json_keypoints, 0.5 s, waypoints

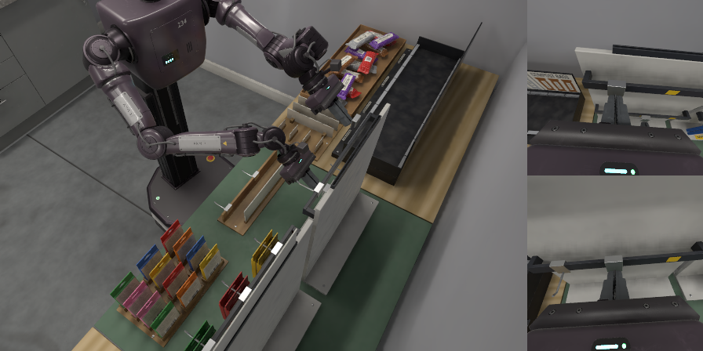R 758 3 209, 79 14 -60, 18 -98 0, 3. L 736 120 397, 79 14 -60, 18 -98 0, 3. Base. Camera 1084 -568 1153, -41 42 -81, 72 69 0
{"right": {"points": [663.6, -14.2, 281.0, 755.8, 14.2, 208.8, 759.9, -8.0, 208.8]}, "left": {"points": [642.0, 103.4, 468.9, 738.3, 109.3, 396.6, 734.3, 131.7, 396.6]}, "base": [0.0, 0.0, 0.000]}

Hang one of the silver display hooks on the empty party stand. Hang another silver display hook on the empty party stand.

{"right": {"points": [662.9, -16.8, 279.3, 755.5, 10.4, 207.4, 759.2, -9.3, 207.4]}, "left": {"points": [641.0, 102.0, 468.4, 737.1, 109.4, 396.2, 733.5, 129.0, 396.3]}, "base": [0.1, 0.0, 0.000]}
